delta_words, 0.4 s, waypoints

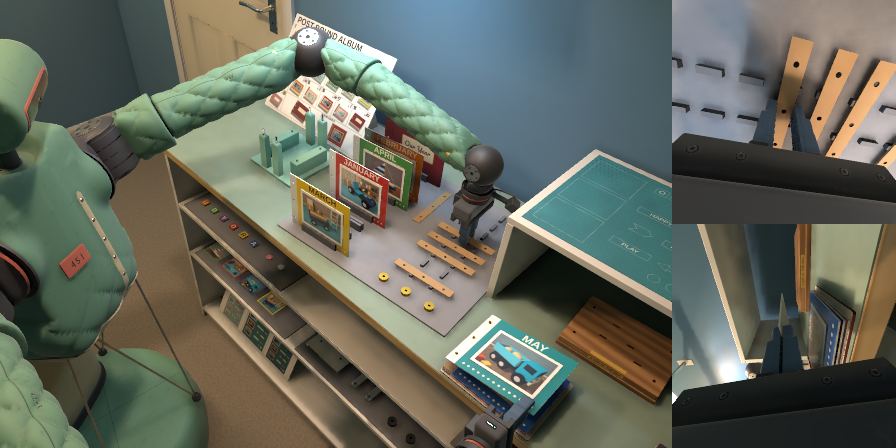R 334 870 501, 73 0 68, 10 99 -11, 1. L 322 914 971, 0 100 0, -68 0 -74, 19. Base. Camera 1758, 1 67 74, 100 -1 0

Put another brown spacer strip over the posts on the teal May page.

R left 1 down 7 tipaway 0 close 1 L left 1 up 14 near 1 tipaway 0 close 19 B500500500
